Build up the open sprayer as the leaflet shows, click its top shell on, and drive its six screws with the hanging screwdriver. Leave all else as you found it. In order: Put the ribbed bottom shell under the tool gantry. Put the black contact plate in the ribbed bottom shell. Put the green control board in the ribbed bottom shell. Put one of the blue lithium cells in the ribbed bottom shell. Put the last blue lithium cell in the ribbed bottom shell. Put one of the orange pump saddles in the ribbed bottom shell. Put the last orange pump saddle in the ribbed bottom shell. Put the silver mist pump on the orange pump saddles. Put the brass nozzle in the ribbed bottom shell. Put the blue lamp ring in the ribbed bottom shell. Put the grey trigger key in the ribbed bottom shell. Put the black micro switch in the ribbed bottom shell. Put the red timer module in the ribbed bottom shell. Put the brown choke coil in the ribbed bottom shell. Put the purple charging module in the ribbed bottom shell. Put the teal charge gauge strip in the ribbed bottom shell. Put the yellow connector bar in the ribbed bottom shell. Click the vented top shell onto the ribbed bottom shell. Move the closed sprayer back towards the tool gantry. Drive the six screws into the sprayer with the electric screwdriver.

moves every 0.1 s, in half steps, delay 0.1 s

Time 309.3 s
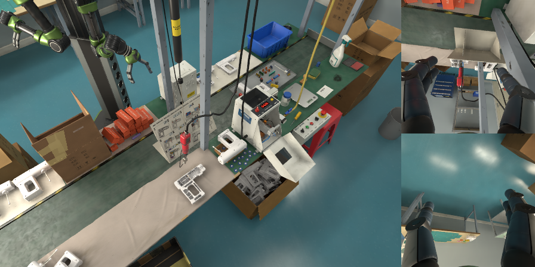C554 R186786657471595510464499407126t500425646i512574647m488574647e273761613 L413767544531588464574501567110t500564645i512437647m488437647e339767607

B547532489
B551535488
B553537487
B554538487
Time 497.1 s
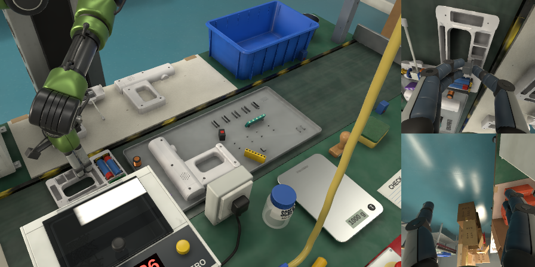C547 R299618427472595486544500410126t500425646i512574647m488574647e392593462 L429668382514599497435512575012t500514645i512485646m488485647e445582451

L500514502
L500508504500500500500
hold
L500500504
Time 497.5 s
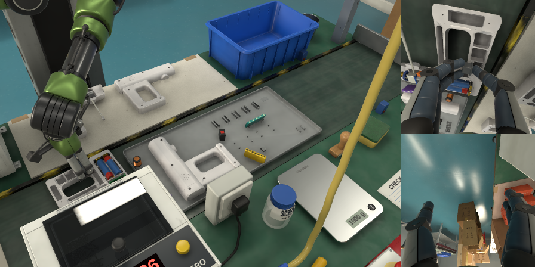C547 R299618427472595486544500410126t500425646i512574647m488574647e392593462 L429670382514599497435512575012t500514645i512485646m488485647e444581450

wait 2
Lt500492497i500505498m500507497
Lt500497499i500502499m500502499
Lt500501500i500499500m500499500
Lt500502500i500498500m500498500
Lt500503500i500497500m500497500
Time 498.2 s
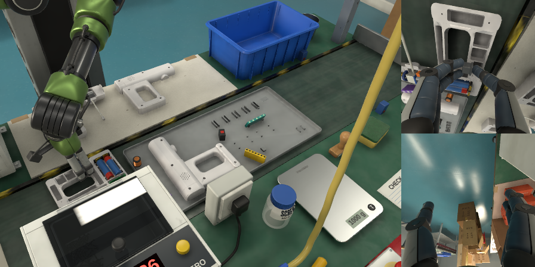C547 R299618427472595486544500410126t500425646i512574647m488574647e392593462 L429670382514599497435512575015t500516645i512484646m488484647e444581450

Lt500504500i500496500m500496500
Lt500504500i500497500m500497500
hold
L500498502
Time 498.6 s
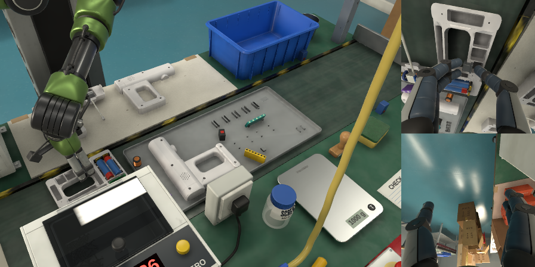C547 R299618427472595486544500410126t500425646i512574647m488574647e392593462 L429670382514599497435512575023t500520645i512480646m488480647e444581450

L500490502
L500482502t500501500
L500474502
L500470502
L500476502
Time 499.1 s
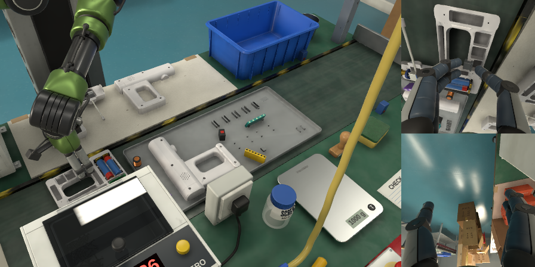C547 R299618427472595486544500410126t500425646i512574647m488574647e391593462 L429668382514599497435512575024t500521645i512480646m488480647e445582451

hold
hold
hold
L517484508498488500500t500504500i500496500m500496500
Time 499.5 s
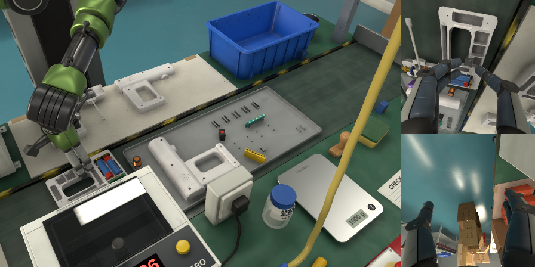C547 R299618427472595486544500410126t500425646i512574647m488574647e391593462 L429665382514599497435512575024t500521645i512480646m488480647e445583452

L536472516496476502500
L563472530494458503500
L583484540494446505500
L591494543494438505500
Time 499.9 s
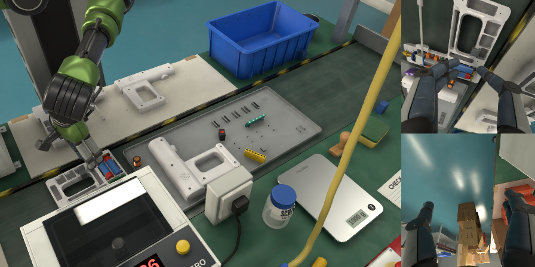C547 R299618427473595486544500410126t500425646i512574647m488574647e392593462 L436662384514599497423513563032t500525645i512476647m488476647e448587458

L589498541494436505500
L582500538492436505500
L578500538492436505500
L576500536494436505500
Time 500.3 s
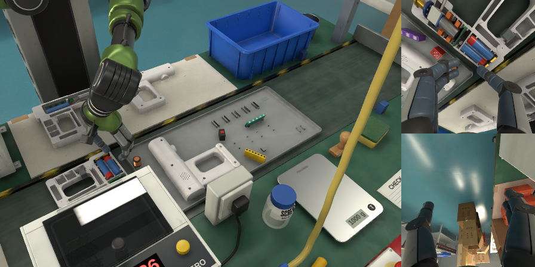C547 R299618427472595486544500410126t500425646i512574647m488574647e391593462 L452661391511599498405511528032t500525645i512476647m488476647e455593471

L574500535494436505500
L572500533494436505500
L570500533494434503500
L570498533496434502500
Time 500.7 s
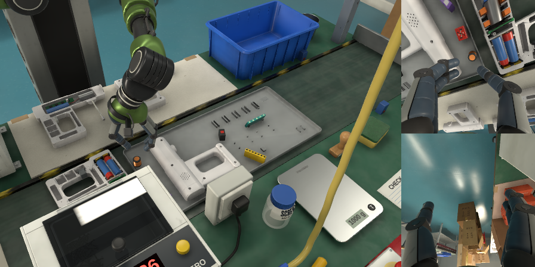C547 R299618427472595486544500410126t500425646i512574647m488574647e391593462 L465661397508600499401508489032t500525645i512476647m488476647e458597482

L568498531496436502500
L568498531496436502500
L568500531496436502500
L570500533496434502500
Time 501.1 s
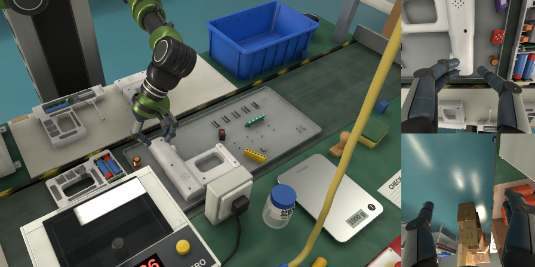C547 R299618427472595486544500410126t500425646i512574647m488574647e391593462 L477661402506600500413506451032t500525645i512476647m488476647e458599490

L570500533498436502500
L570498533498436502500
L570498533498436502500
L574500535498434502500
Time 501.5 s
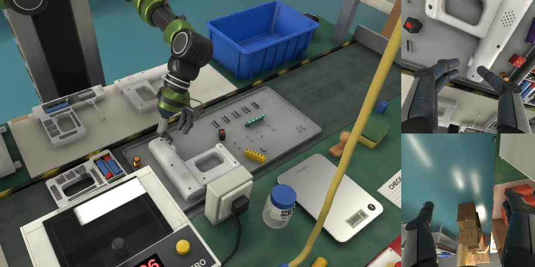C547 R299618427472595486544500410126t500425646i512574647m488574647e391593462 L491661408504600501442503418032t500525645i512476647m488476647e457599497

L576500536498434502500
L580500536500436502500
L584500538500436502500
L585504540500440500500
